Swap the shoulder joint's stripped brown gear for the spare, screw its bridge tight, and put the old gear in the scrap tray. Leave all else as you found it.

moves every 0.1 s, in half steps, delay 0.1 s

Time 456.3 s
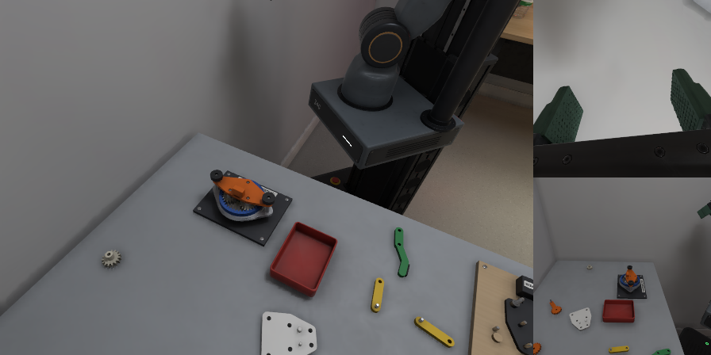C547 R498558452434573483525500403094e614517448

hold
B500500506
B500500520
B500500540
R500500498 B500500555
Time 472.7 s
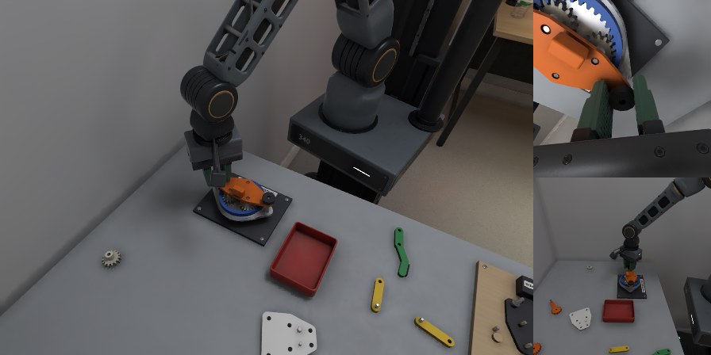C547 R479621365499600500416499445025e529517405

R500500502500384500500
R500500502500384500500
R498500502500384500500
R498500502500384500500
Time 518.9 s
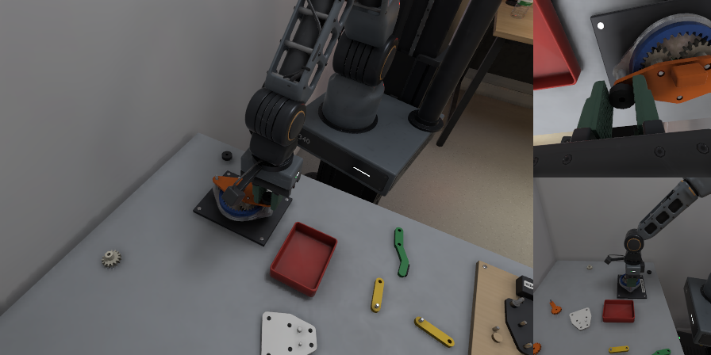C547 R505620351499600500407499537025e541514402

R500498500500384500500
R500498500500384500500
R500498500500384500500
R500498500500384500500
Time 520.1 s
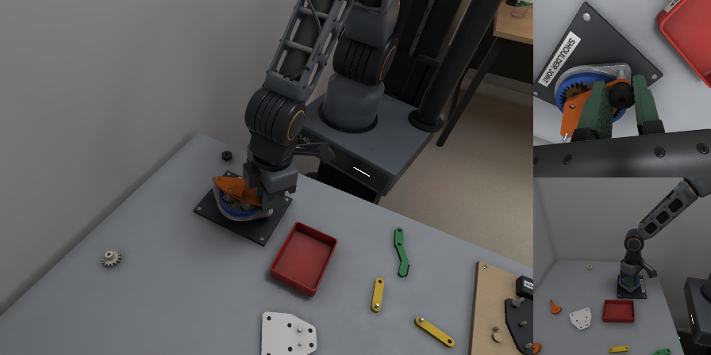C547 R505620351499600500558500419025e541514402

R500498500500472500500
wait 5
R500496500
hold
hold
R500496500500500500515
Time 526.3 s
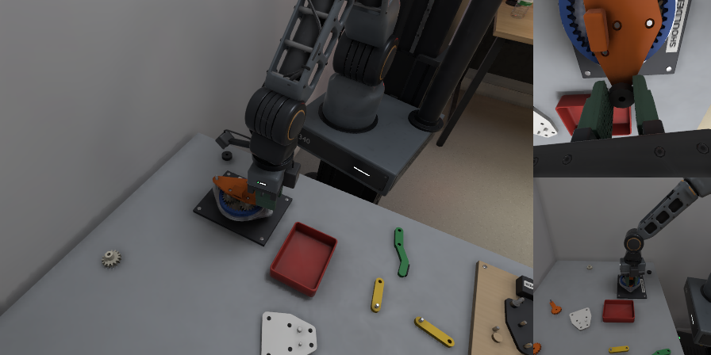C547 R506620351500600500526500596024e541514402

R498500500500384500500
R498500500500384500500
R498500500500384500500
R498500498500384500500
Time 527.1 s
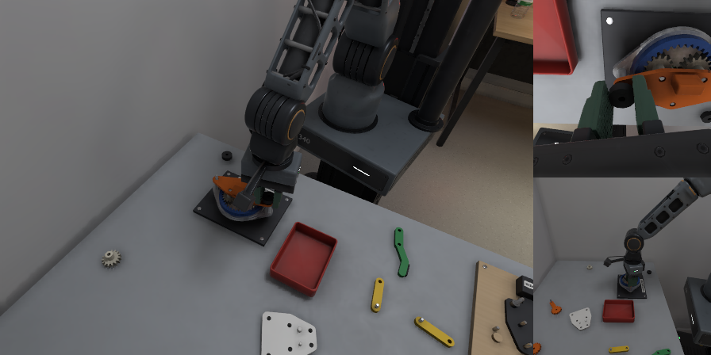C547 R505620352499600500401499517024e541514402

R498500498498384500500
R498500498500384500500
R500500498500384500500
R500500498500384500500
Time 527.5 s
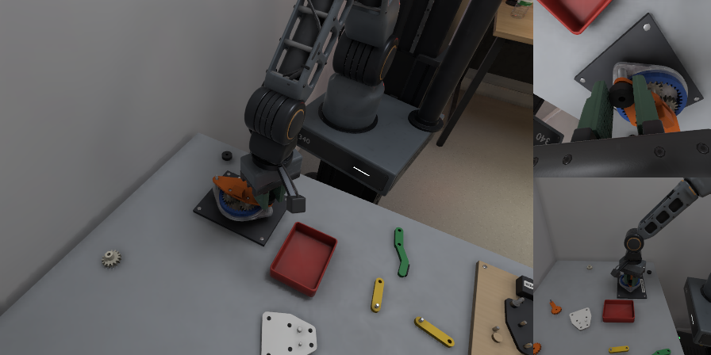C547 R505620351499600500421500439024e541514402

R500500498500384500500
R500500498500384500500
R500500500500384500500
R500500500500384500500
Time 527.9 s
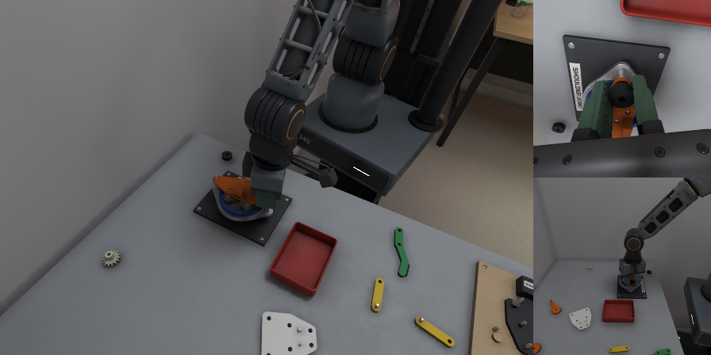C547 R505620351499600500502500400024e541514402

R500500500500384500500
R500500500500410500500
R500500500500454500500
R500500500500486500500
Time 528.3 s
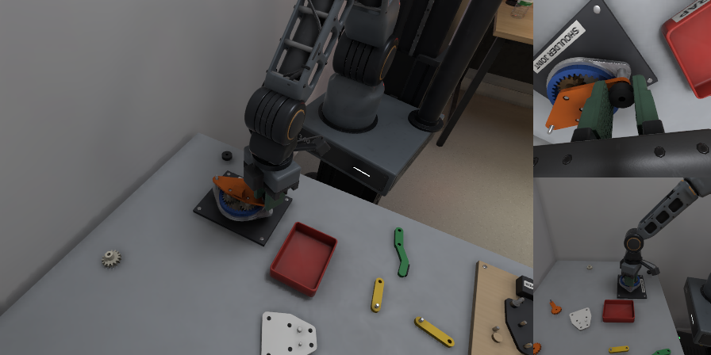C547 R505620351499600500566500425024e541514402

hold
hold
R500500500500500500515
R500500500500500500510
hold
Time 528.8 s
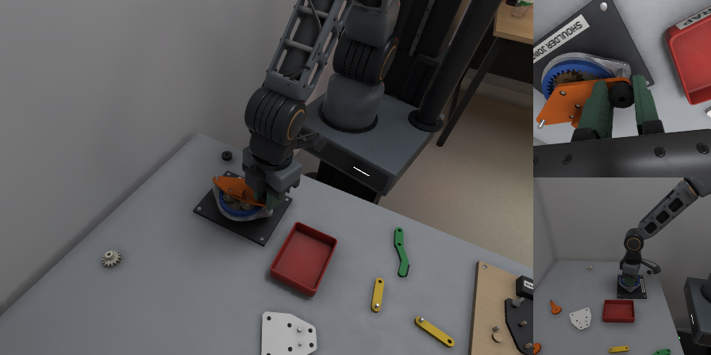C547 R505620351499600500568500427024e541514402

hold
hold
hold
R500500500500526500500
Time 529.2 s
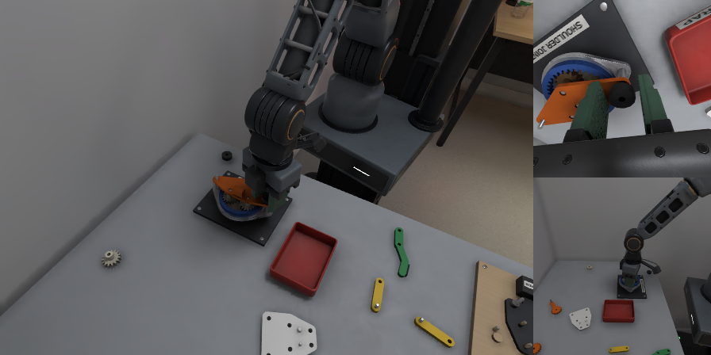C547 R505620351499600500568500427034e541514402

R500500500500570500500
R500500500500602500500
R500500500500614500500
R500500500500616500500
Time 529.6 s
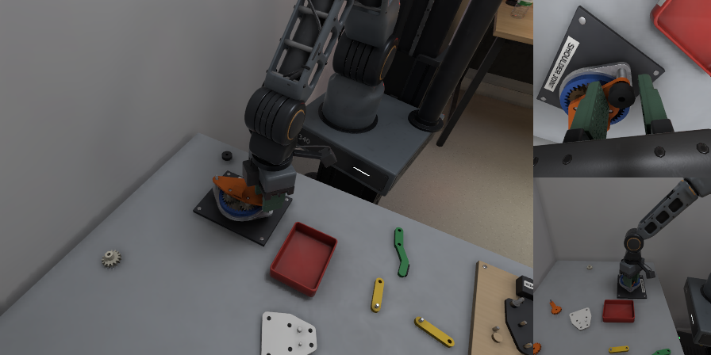C547 R505620351499600500512500401034e541514402

R500500500500616500500
R500500500500616500500
R500500500500616500500
R500500500500616500500
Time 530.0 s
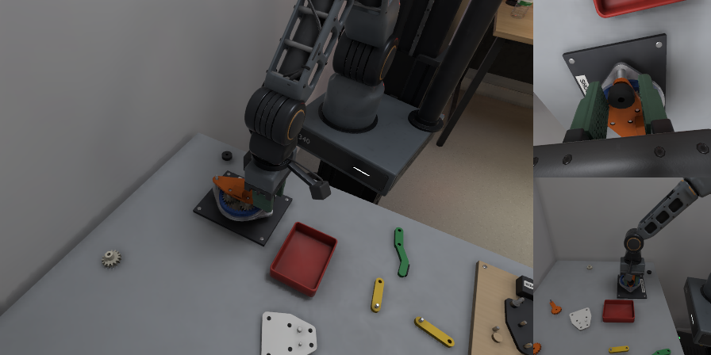C547 R505620351499600500435499424034e541514402

R500500500500616500500
R500500500500616500500
R500500500500616500500
R500500500500616500500
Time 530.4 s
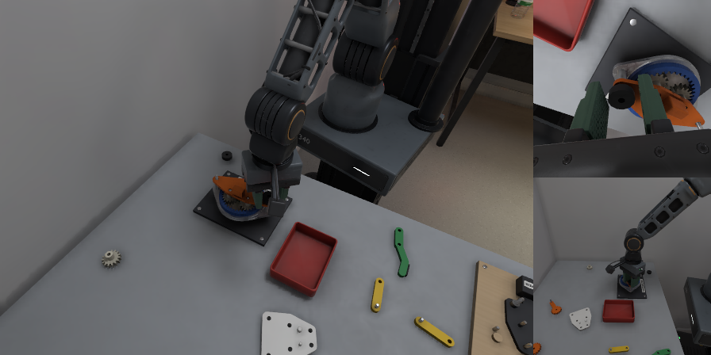C547 R505620351499600500401499487034e541514402

R500500500500616500500
R500500500500616500500
R500500500500616500500
R500500500500614500500
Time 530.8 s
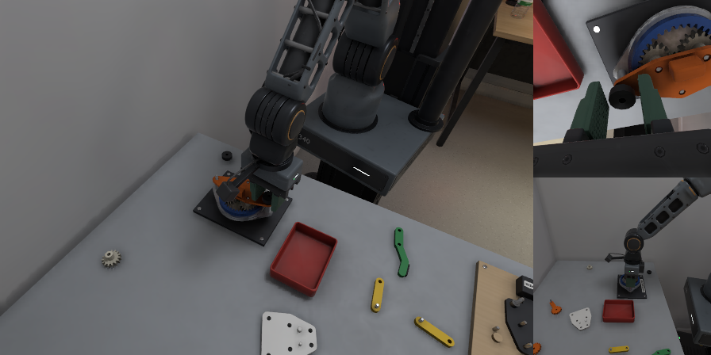C547 R505620351499600500431499572034e541514402

R500500500500616500500
R500500500500616500500
R500498500500616500500
R500498500498616500500
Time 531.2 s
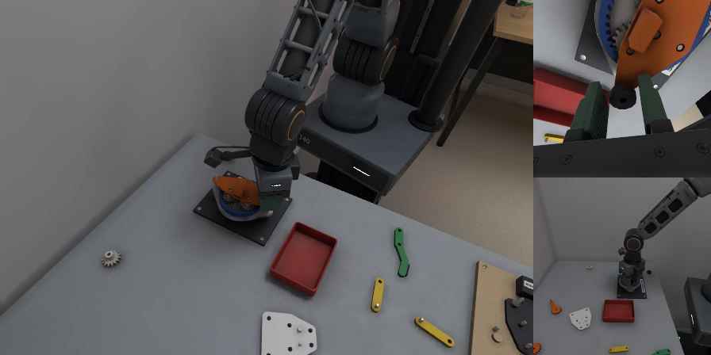C547 R505620351499600500507500600034e541514402

R500500500498616500500
R500500502500616500500
R500500500500616500500
R500500500500616500500
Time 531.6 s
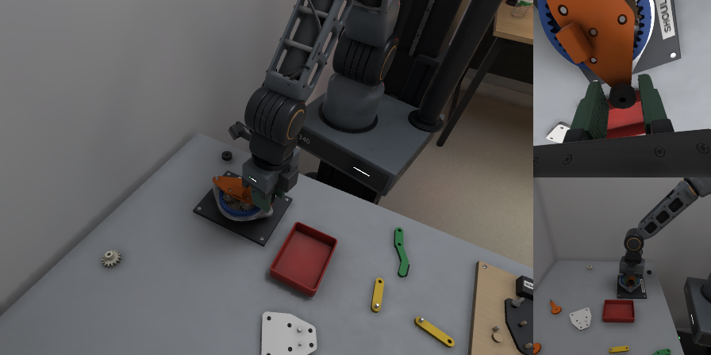C547 R505620351499600500579501562034e541514402

R500500500500614500500
R500500500500616500500
R500500500500616500500
R500500500500592500500
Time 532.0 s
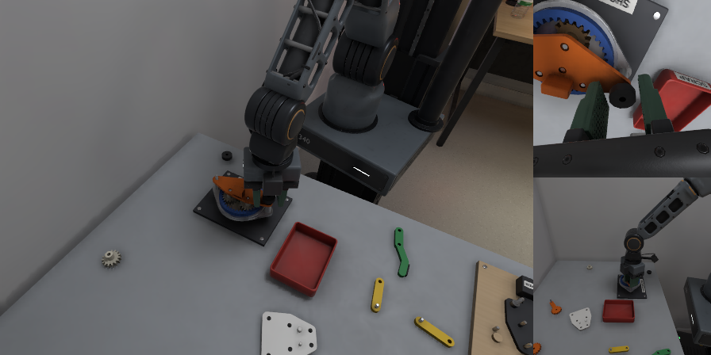C547 R505620351499600500600501494034e541514402

R500500500500546500500
R500500500500512500500
hold
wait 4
R500502500
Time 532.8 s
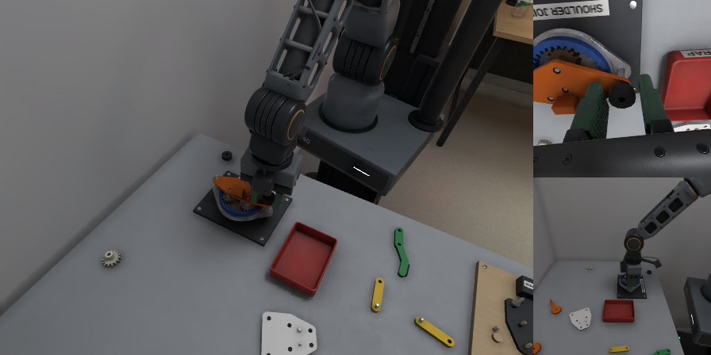C547 R505620351499600500593501464034e541514402

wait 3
R500500500500500500485
hold
R500500500500498500500
R500500500500490500500
R500500500500454500500
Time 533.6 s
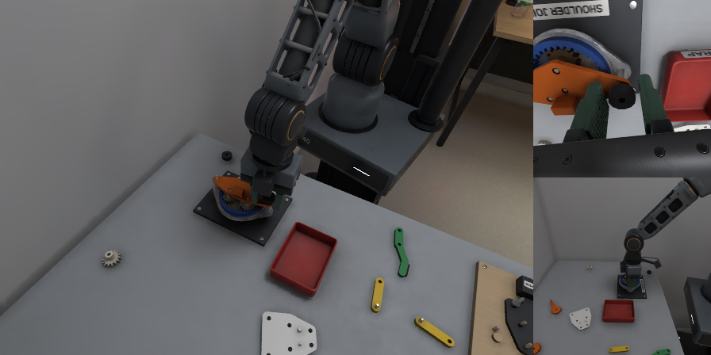C547 R505620351499600500594501465029e541514402

R500498500500416500500
R500498500500396500500
R500498500500394500492
R498498500500392500500
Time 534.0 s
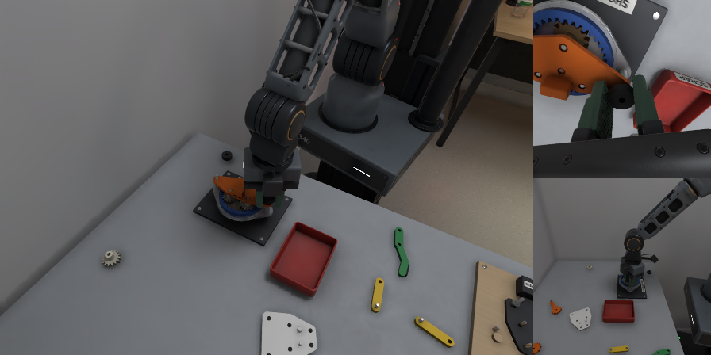C547 R505620351499600500597501523024e541514402

R498498500500392500500
R498498500500392500500
R498498500500392500500
R498498500500392500500
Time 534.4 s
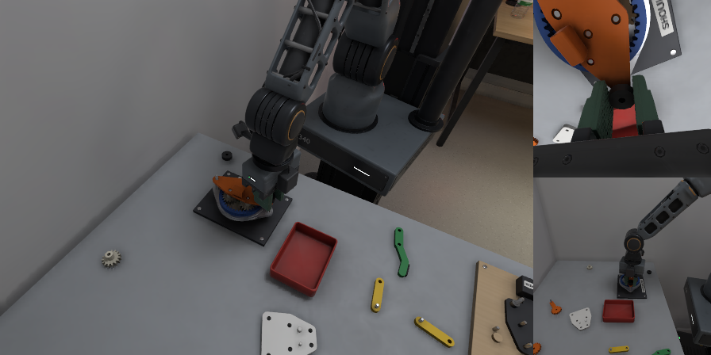C547 R505620351499600500553500584024e541514402

R498498500500390500500
R498498500500390500500
R498498500500392500500
R498498500500392500500
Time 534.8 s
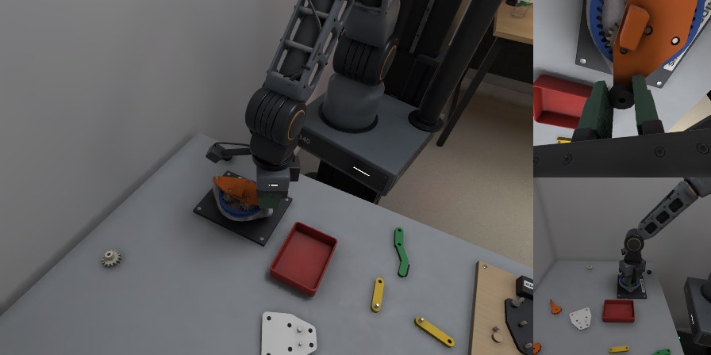C547 R505620351499600500478500598024e541514402

R498498500500392500500
R498498500500392500500
R498498500500392500500
R498500500500392500500
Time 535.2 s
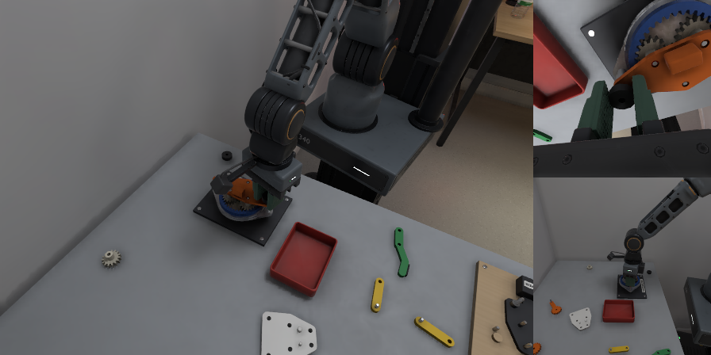C547 R505620351500600500422500562024e541514402

R498500500500398500500
R500496498500434500500
R500494498
hold
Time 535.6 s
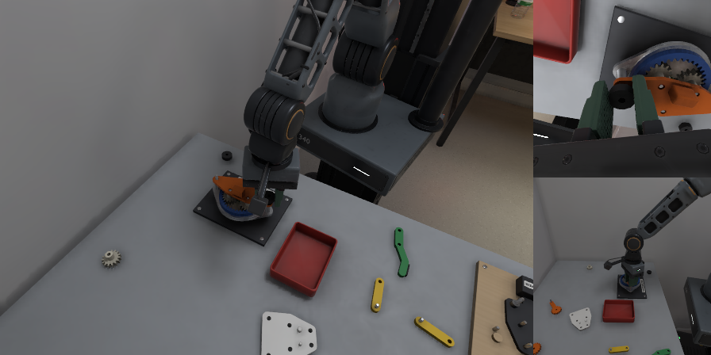C547 R505620351500600500400500499024e541514402

R500498500
hold
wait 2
R500486500500496500500
R502472500500490500500
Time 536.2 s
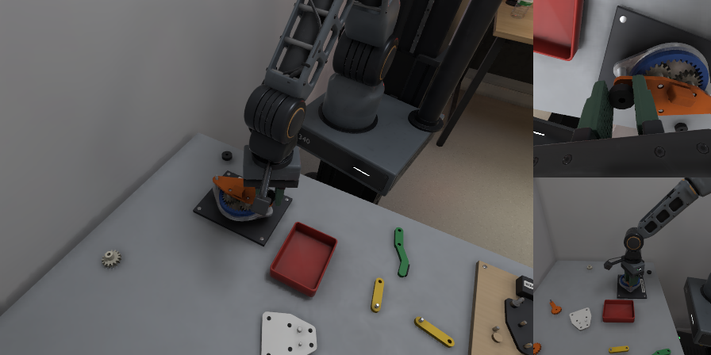C547 R505618351500600500400500499024e541514403

R512466503500480500500
R525470508500472500500
R543482513500466500500
R555492516500462500500
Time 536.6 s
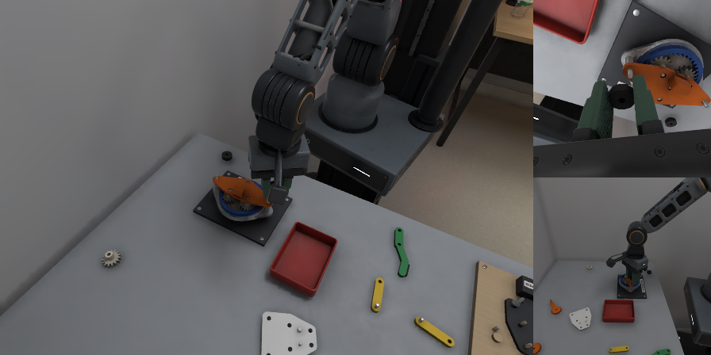C547 R510612353499600500402499480024e546511408

R561498519500462500500
R561502519500462500500
R555508518500462500500
R547516514500462498500
